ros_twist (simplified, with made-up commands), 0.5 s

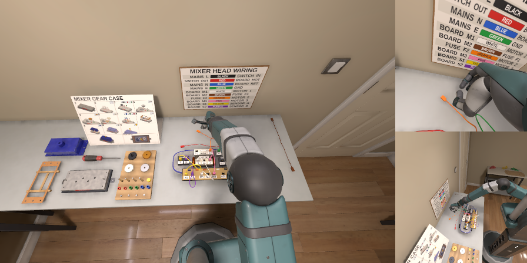R 50 728 136, -32 16 -93, 46 89 0, 1, tips 18 35 106, 18 59 108, 6 44 74. Base. Head 82 58. Camera -50 242 855, 7 52 -85, 99 -14 0

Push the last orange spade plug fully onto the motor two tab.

twist: {linear: {x: 0.000, y: 0.030, z: -0.139}, angular: {x: 0.00, y: 0.02, z: -0.01}}
gripper: {position: 0.002}
thumb: {thumb_x: 0.000, thumb_y: 0.000, thumb_z: 0.000}
index: {index_x: 0.000, index_y: 0.000, index_z: 0.000}
middle: {middle_x: 0.000, middle_y: 0.000, middle_z: 0.000}
cmd_vel: {linear: {x: 0.000, y: 0.000}, angular: {z: 0.000}}
head: {pan: 0.00, tilt: 0.00}
